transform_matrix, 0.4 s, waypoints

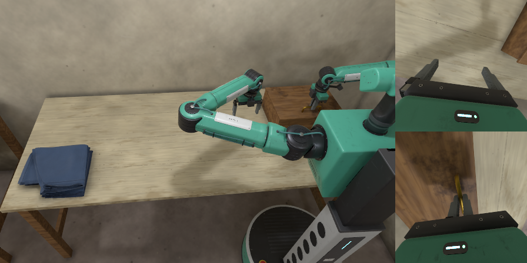R 518 -58 181, 0 0 -100, -100 -6 0, 10. L 427 344 232, 0 0 -100, 12 -99 0, 110. Base. Camera -552 677 1169, 67 -6 -74, -6 -100 3
right matrix: 0.063 -0.998 0.004 0.518 -0.998 -0.063 0.001 -0.058 -0.001 -0.004 -1.000 0.181; gripper: 0.010
left matrix: 0.992 0.124 -0.004 0.427 0.124 -0.992 -0.003 0.344 -0.005 0.003 -1.000 0.232; gripper: 0.110
base: 0.000 0.000 0.000

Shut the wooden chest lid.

right matrix: 0.062 -0.998 -0.002 0.517 -0.998 -0.062 -0.002 -0.059 0.002 0.002 -1.000 0.169; gripper: 0.007
left matrix: 0.992 0.124 -0.005 0.427 0.124 -0.992 -0.003 0.344 -0.005 0.002 -1.000 0.232
